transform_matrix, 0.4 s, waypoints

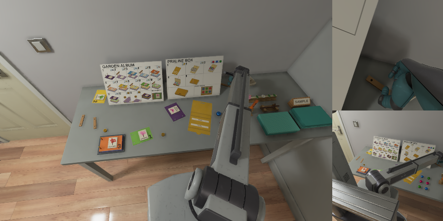R 799 -421 43, 4 7 -100, 87 -50 0, 10, tips 18 27 104, 18 69 105, 6 36 87, -9 32 78, -18 32 70. Base. Camera 26 161 864, 57 -7 -82, -12 -99 0
matrix: 0.500 0.865 0.039 0.799 0.862 -0.502 0.067 -0.421 0.078 0.000 -0.997 0.043; gripper: 0.010; thumb: 0.018 0.027 0.104; index: 0.018 0.069 0.105; middle: 0.006 0.036 0.087; ring: -0.009 0.032 0.078; little: -0.018 0.032 0.070
base: 0.000 0.000 0.000

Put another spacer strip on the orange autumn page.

matrix: 0.499 0.866 0.042 0.813 0.863 -0.501 0.063 -0.404 0.076 0.004 -0.997 -0.005; index: 0.018 0.069 0.106; middle: 0.006 0.036 0.086; ring: -0.009 0.031 0.078; little: -0.017 0.033 0.071
